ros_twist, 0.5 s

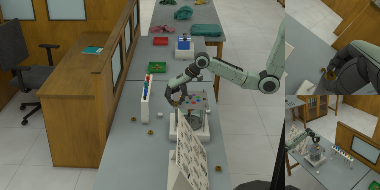R 557 -217 239, 0 0 -100, 93 -38 0, 20, tips 21 39 148, 31 79 150, 7 77 149, -14 52 68. Base. Camera 1150 1223 1151, -24 -84 -49, -96 29 -3

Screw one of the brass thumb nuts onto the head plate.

twist: {linear: {x: -0.003, y: 0.001, z: -0.011}, angular: {x: -0.01, y: -0.01, z: -0.13}}
gripper: {position: 0.005}
thumb: {thumb_x: 0.000, thumb_y: 0.000, thumb_z: 0.000}
index: {index_x: 0.000, index_y: 0.000, index_z: 0.000}
middle: {middle_x: 0.000, middle_y: 0.000, middle_z: 0.000}
ring: {ring_x: 0.000, ring_y: 0.000, ring_z: 0.000}
cmd_vel: {linear: {x: 0.000, y: 0.000}, angular: {z: 0.000}}
